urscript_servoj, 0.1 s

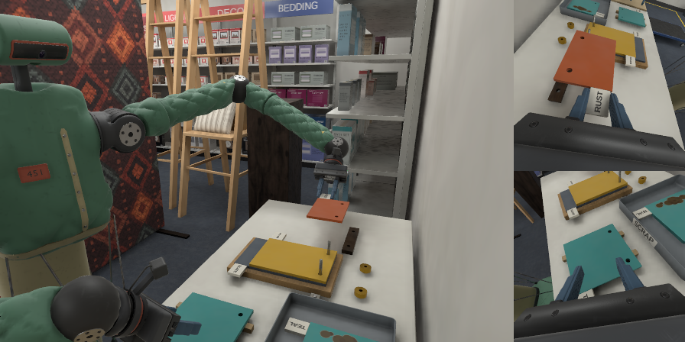R joints 73 46 -83 114 -76 47 -37, 682 3 76, -4 76 -65, 100 6 0, 59. L joints -5 103 -19 94 -21 62 -100, 627 658 109, 22 -74 -63, -96 -29 0, 35. Torso joints 640. Camera 1125 -296 530, -61 73 -30, 77 64 -1
servoj([1.2664, 0.8004, -1.4425, 1.9873, -1.3295, 0.8132, -0.6523]) # right
rq_move(118) # right
servoj([-0.0879, 1.7988, -0.3301, 1.6444, -0.3646, 1.0847, -1.7534]) # left
rq_move(174) # left
set_torso([0.640])

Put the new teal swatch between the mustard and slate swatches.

servoj([1.2263, 0.8379, -1.4024, 1.9771, -1.1808, 0.9426, -0.8989]) # right
servoj([-0.0873, 1.7975, -0.3302, 1.6436, -0.3637, 1.0859, -1.7547]) # left
rq_move(197) # left
